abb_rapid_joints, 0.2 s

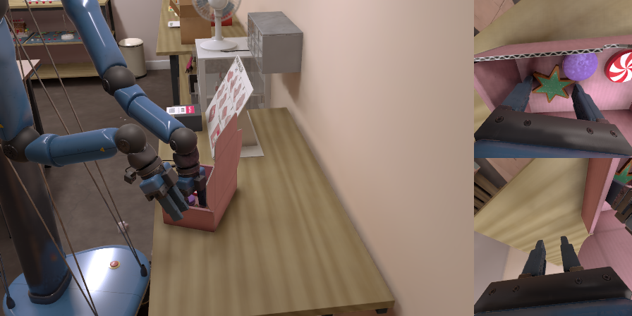R joints 7 -5 111 -1 -76 2, 508 -270 888, 49 -7 -87, 15 99 0, 30. L joints -38 30 49 -2 -73 14, 509 -112 782, 10 -4 -99, 40 91 0, 73. Torso joints 733. Base. Camera 774 -1165 1569, -11 86 -50, 99 12 -1
T_ROB_R: MoveAbsJ [6.7,-5.2,110.8,-1.0,-75.7,2.1], vmax, fine, tool0;
T_ROB_R: g_MoveTo 29.6;
T_ROB_L: MoveAbsJ [-38.0,29.9,49.3,-1.5,-73.3,14.5], vmax, fine, tool0;
T_ROB_L: g_MoveTo 73.4;
Set_torso [732.5];
Set_base [0.0,0.0,0.0];

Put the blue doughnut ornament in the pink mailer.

T_ROB_R: MoveAbsJ [6.6,-5.3,110.9,-1.0,-75.7,2.2], vmax, fine, tool0;
T_ROB_L: MoveAbsJ [-37.7,26.7,64.1,-1.4,-84.8,13.9], vmax, fine, tool0;
